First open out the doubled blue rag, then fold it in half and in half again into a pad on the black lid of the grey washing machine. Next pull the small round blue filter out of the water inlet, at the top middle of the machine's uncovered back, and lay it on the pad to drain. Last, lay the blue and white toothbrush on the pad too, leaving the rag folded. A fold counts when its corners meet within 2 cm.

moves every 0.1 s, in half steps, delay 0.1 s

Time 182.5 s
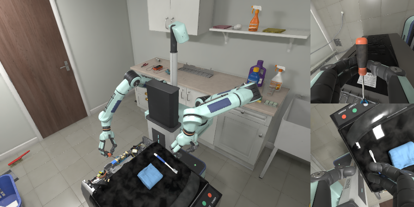C532 R531690421489599511405492471031t500472659i515526660m485525660e619615452 L398748478500588452572533561020t500522676i515479678m485480678e455621532

L502498498
L504496499
L502494502
L500494502
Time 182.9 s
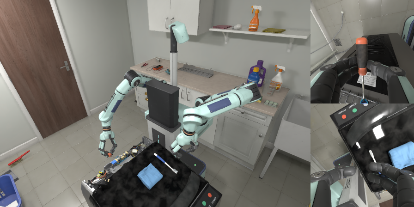C532 R531691421489599511405492471031t500472659i515526660m485525660e619615452 L399747477500588452572533561020t500522676i515479678m485480678e455621532

L497496504
hold
L499498504
L498502502
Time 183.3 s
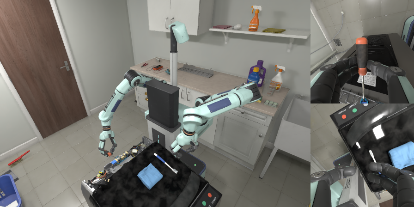C532 R531691421489599511405492471031t500472659i515526660m485525660e619615452 L399747478500588452572533561020t500522676i515479678m485480678e455621532

L498506500
L498506498
hold
hold
